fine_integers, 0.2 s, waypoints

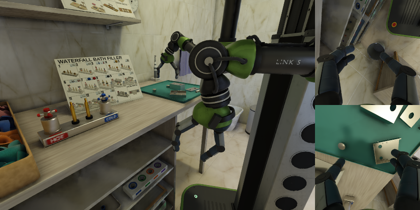R 377 -442 124, -1 2 -100, -100 5 1, 108, tips 0 -63 145, 12 62 147, -12 62 147. L 209 220 52, 38 0 -93, -93 0 -38, 60, tips 0 39 145, 12 -38 146, -12 -38 146. Base. Camera 219 562 314, 21 -91 -36, -98 -22 -2
37750,-44241,12389,-21583,22761,279,10815,0,-6331,14516,1152,6188,14660,-1151,6199,14677,20887,22020,5237,-20086,20155,-3966,5964,0,3893,14519,1151,-3782,14649,-1151,-3782,14649,0,0,0

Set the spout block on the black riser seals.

34099,-51220,11145,-18146,25699,214,10847,0,-6404,14502,1151,6222,14654,-1152,6235,14670,20890,22027,5237,-20078,20151,-3949,6050,0,3928,14513,1151,-3862,14652,-1152,-3862,14652,-2,-5,-2
